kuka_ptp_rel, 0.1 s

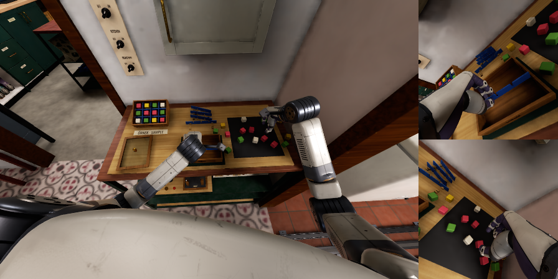R joints 32 19 -23 106 23 -90 15, 588 -155 154, 0 0 -100, 97 24 0, 21, tips 15 21 124, 16 72 125, 6 44 75, -10 40 66, -21 39 59. L joints 9 18 -36 124 -14 -96 48, 460 142 76, 7 8 -99, -97 -24 -8, 0, tips 15 -39 124, 24 -53 125, 6 -53 125, -10 -43 56, -22 -42 51. Torso joints 782. Base. Camera 121 14 643, 57 11 -81, 20 -98 0

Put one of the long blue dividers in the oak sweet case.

R: GRIP(21.0)
L: PTP_REL {A1 0.09, A2 -0.28, A3 -0.25, A4 -0.38, A5 -0.26, A6 0.11, A7 0.11}
